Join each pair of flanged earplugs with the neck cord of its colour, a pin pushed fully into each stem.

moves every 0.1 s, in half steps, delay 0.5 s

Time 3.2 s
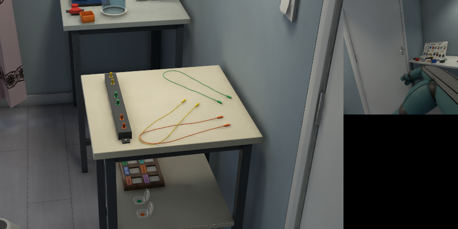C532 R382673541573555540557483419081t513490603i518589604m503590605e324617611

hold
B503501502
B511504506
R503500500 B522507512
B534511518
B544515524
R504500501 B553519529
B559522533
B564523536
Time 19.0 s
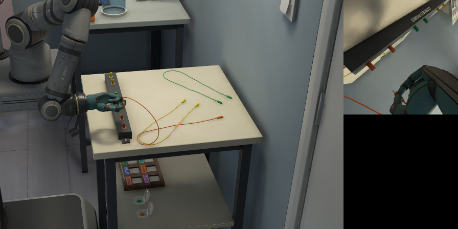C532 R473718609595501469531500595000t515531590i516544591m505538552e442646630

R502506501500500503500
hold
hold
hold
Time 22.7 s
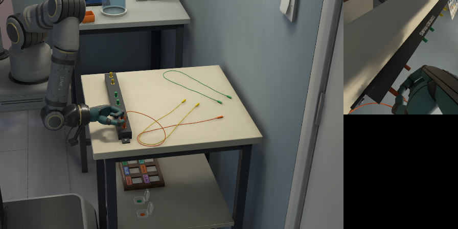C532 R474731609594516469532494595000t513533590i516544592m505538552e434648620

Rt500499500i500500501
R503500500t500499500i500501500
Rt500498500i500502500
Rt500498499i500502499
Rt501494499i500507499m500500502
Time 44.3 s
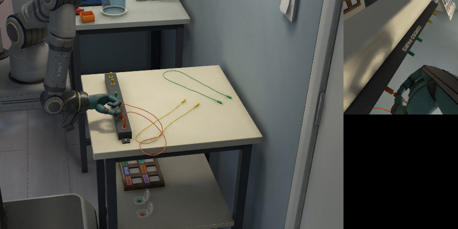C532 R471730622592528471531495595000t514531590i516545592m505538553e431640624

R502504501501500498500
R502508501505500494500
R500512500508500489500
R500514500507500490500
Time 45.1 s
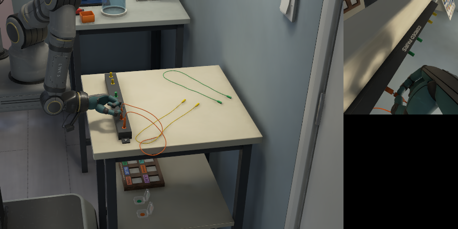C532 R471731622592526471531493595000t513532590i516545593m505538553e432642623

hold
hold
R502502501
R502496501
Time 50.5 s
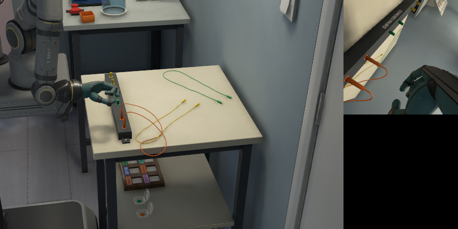C532 R469714608593524472531490595010t514523591i515555591m506536562e425628613

B500438501
B500446501
B500456501
B500467500
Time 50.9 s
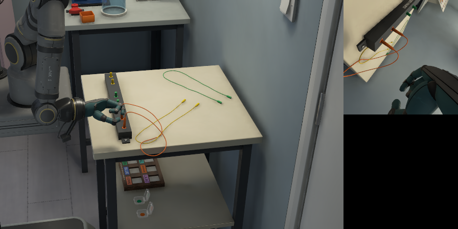C532 R474714584593524472531490595010t514523591i515555591m506536562e429628593

B500479500
hold
hold
hold
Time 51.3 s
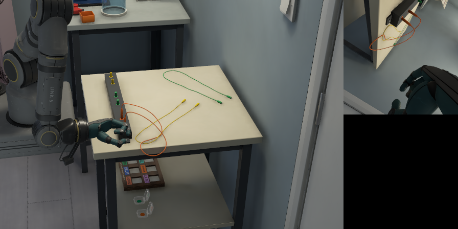C532 R480714557593524473530490595010t514523591i515555591m506536562e435628565

hold
hold
R532502501508508503500
R565504504517516508500
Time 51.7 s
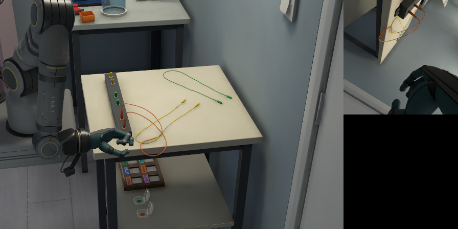C532 R481714550593524473530490595010t514523591i515555591m506536562e437628559

R603506510527526510500
R621508516535534514500
R630510530541540516500
R630510547547546518500
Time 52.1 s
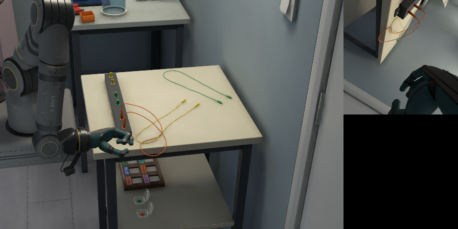C532 R481714550593524473530490595010t514523591i515555591m506536562e437628559

R617512571550548520500
R604512591553550520500
R585512609553550520500
R570512623553552520500
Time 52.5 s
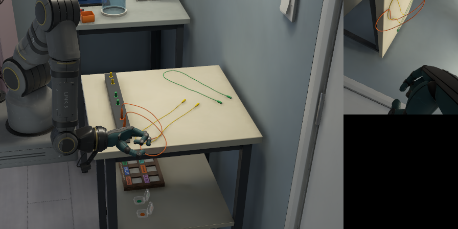C532 R495716551588532465542480589010t514523591i515555591m506536562e439627563

R553514632552550521500
R541514638552548521500
R531516641550546520500
R524516641548546519500
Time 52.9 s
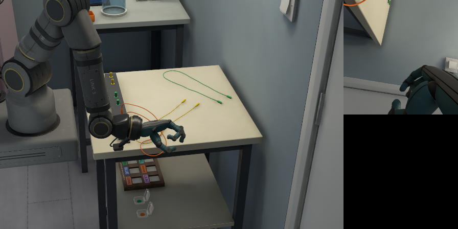C532 R516719563571555455569463563010t514523591i515555591m506536562e444626575

R520520640547544518500e530520547
R517518638547544518500e533526542
R514520638546544519500e538534539
R512520637546542519500e541538538
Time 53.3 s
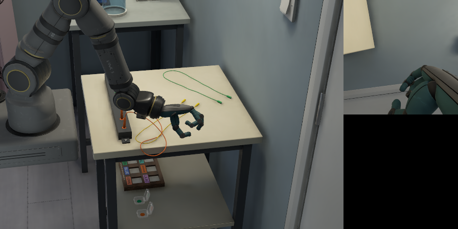C532 R525722584550575457587459528010t514523591i515555591m506536562e446626586

R509520637544542518500e543546540
R509518634544542518500
R507518633542542517500
R508518629542540517500
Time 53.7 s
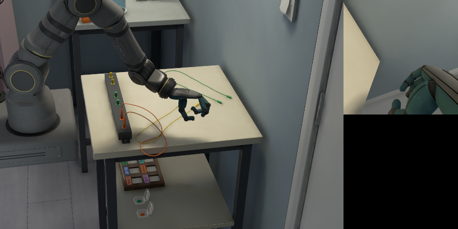C532 R528725608532590469593465494010t514523591i515555591m506536562e451630594

R505518616539534514500
R505514596533528512500
R503508562522518507500
R503504530510510503500
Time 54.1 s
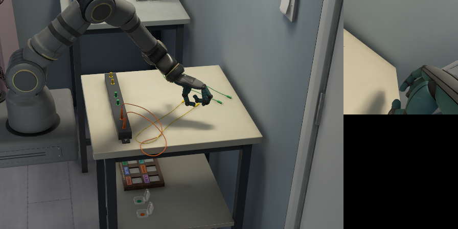C532 R529729629518597484592478467010t514523591i515555591m506536562e457636599

hold
hold
hold
hold
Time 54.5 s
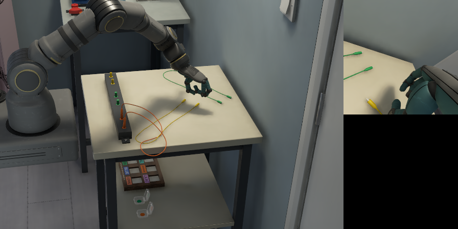C532 R529732652506600506583498444010t514523591i515555591m506536562e463647607

hold
R500498497
R500496497
hold
hold
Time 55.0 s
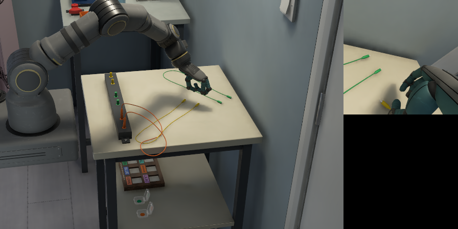C532 R529732654506599508581500442010t514523591i515555591m506536562e464648608

hold
R501516498500498500500
R501532498500494500500
R501550498500492500500
R500556497500492500500
R500550497500494500500
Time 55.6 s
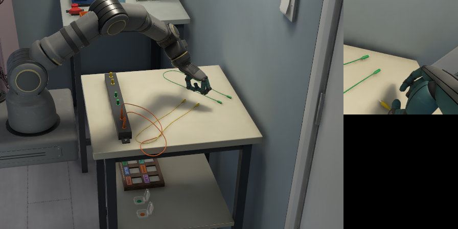C532 R529732654506599508581500442010t514523591i515555591m506536562e464648607

R500540497
R501526498
R501516498
R501508498
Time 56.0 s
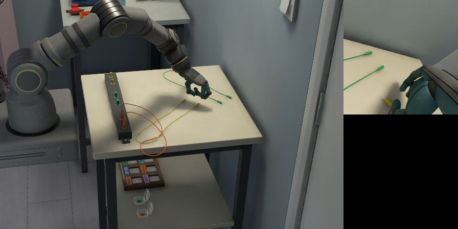C532 R530739654506599508583500445010t514523591i515555591m506536562e465651608

hold
hold
Rt500502500i500498500
Rt500505500i500495500
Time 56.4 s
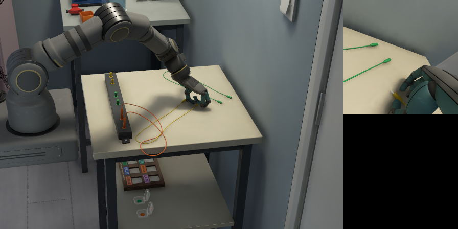C532 R530744654506599508584500446010t514523591i515555591m506536562e466653609

hold
Ri501496500
Ri500496500
Ri500496500
Rt500501501i500496501
Rt500503501i500496501
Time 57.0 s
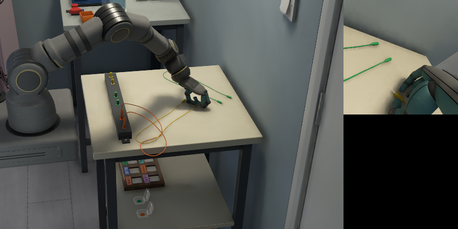C532 R530745654506599508584500446006t514526590i515552591m506536562e466654609

Ri500496500
Rt500499500i500499500
Rt501504497i501495497m500500499
Rt502510494i502490493m500500498
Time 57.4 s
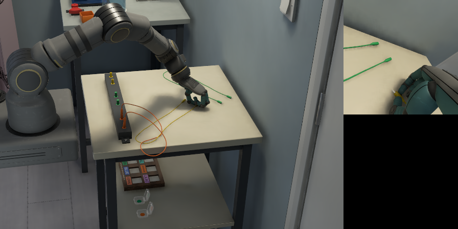C532 R530745654506599508584500446000t514529590i515547591m506536562e466654609

Rt502515492i503487491m500500497
Rt502513493m500500497
Rt502514493i502487492m500500497
Ri503487491m500500497
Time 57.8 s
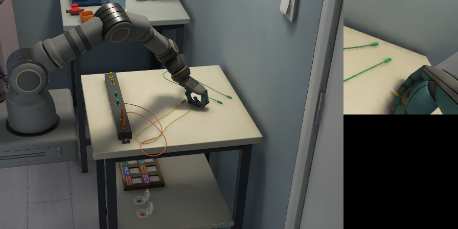C532 R530745654506599508584500446000t514530590i516545592m506536562e466654609

hold
Rm500500497
hold
R501498498
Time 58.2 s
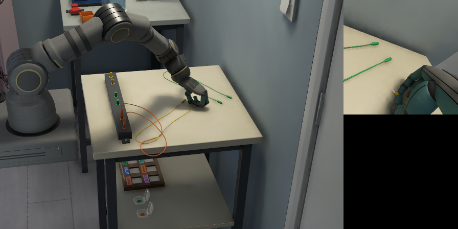C532 R530745654506599508584500446000t515531589i516545591m506536559e466654609

R501490498m500501498
R498474499500498500500
R497456500
R488442503492494497500
R476436509482486494500
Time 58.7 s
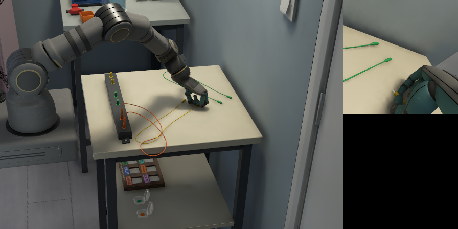C532 R530745654506599508584500446000t514531590i516545591m506536555e466654609

R455438516468476489500
R439444521455468486500
R425452526448462483500
R418456529442458481500
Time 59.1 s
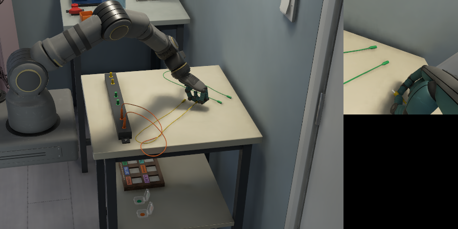C532 R529740654506599508584499446000t515531590i516545591m506537553e465651608

R417460530440456480500
R416460529440456480500
R416460529440456480500
R414462531440456480500
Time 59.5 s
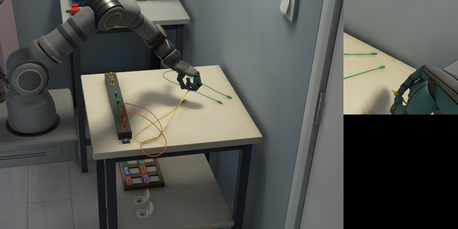C532 R520729657514598488591482463000t515531590i516545591m506537553e459643612

R414462531440454480500
R416464529440454480500
R415466526440456480500
R415474526441456478500
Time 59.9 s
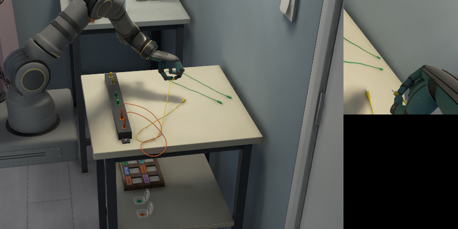C532 R508723660530588464594466493000t515531590i516545591m506537553e453640618

R414486528441456478500
R414500528440456480500
R415512526440456480500
R415520526440456480500e473528542
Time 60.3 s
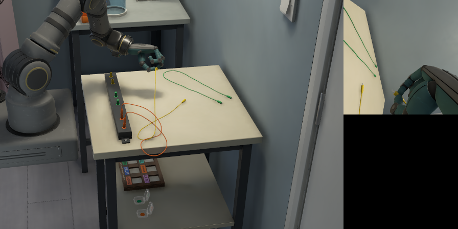C532 R495716665552568448586459531000t515531590i516545591m506537553e445638624

R416522525441456478500
R416524525443456480500
R426522522447460480500
R436520519455466484500
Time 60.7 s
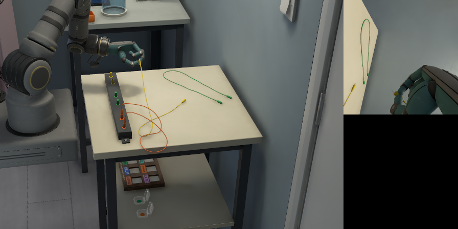C532 R479713671575537446566468568000t515531590i516545591m506537553e437638631

R455514514466476489500
R475508506
hold
hold
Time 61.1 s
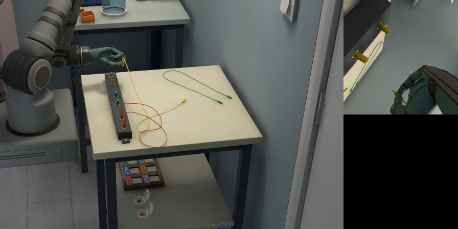C532 R467716675589513457545485588000t515531590i516545591m506537553e433642636

R501498498500500500500
R501498498
hold
hold
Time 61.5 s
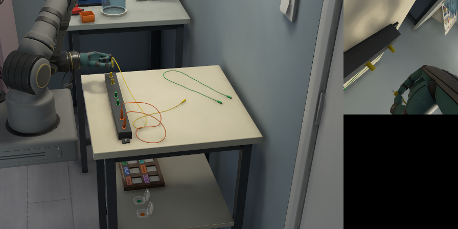C532 R459718678595500468532500595000t515531590i516545591m506537553e428644640

hold
hold
hold
hold
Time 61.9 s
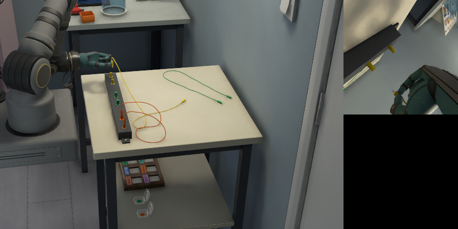C532 R459718678595500468532500595000t515531590i516545591m506537553e428644640

hold
hold
hold
hold
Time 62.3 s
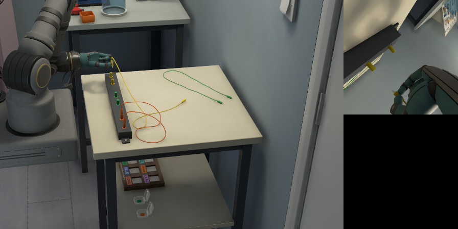C532 R459718678595500468532500595000t515531590i516545591m506537553e428644640

hold
hold
hold
R502516497507500508500
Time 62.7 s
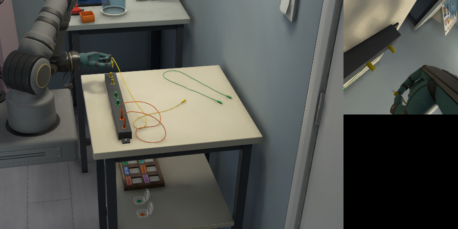C532 R459718678595500468532500595000t515531590i516545591m506537553e428644640

R502532497516500515500t503519488i505481484
R502546497522500521500t503521486i505480482
R502548497522500521500i506479481
R502540497515500516500t504522486m500501499
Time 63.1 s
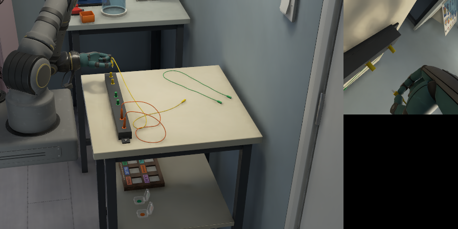C532 R459718678595500468532500595000t515531590i516545591m506537553e428644640

R502528497
R501516498505498504500
hold
hold
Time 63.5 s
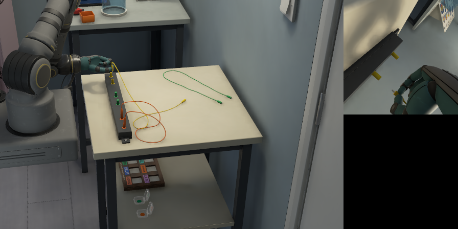C532 R460724677594512469532494594000t515532590i516545592m506537553e430647641

hold
R501500498
R501502498
R503504500
